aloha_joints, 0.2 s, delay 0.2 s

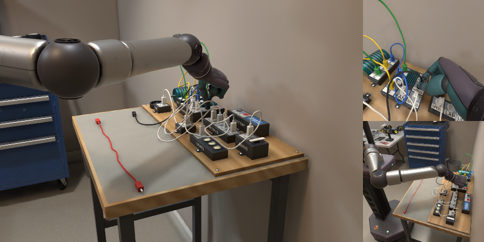R joints 44 94 89 76 87 -40 -144, 728 55 899, 4 45 -89, 99 6 8, 0, tips 15 40 124, 16 55 126, 6 44 66, -10 41 58, -21 41 53. Torso joints 688. Base. Camera 265 -842 1190, 36 87 -34, 92 -39 -2
[0.773, 1.634, 1.552, 1.330, 1.518, -0.693, -2.508, 0.00, 0.015, 0.040, 0.124, 0.016, 0.055, 0.126, 0.006, 0.044, 0.066, -0.010, 0.041, 0.058, -0.021, 0.041, 0.053, 0.688, 0.000, 0.000, 0.000]

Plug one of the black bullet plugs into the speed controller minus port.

[0.800, 1.610, 1.579, 1.334, 1.561, -0.727, -2.544, 0.10, 0.015, 0.030, 0.124, 0.015, 0.065, 0.125, 0.006, 0.043, 0.074, -0.010, 0.041, 0.065, -0.021, 0.040, 0.057, 0.688, 0.000, 0.000, 0.000]
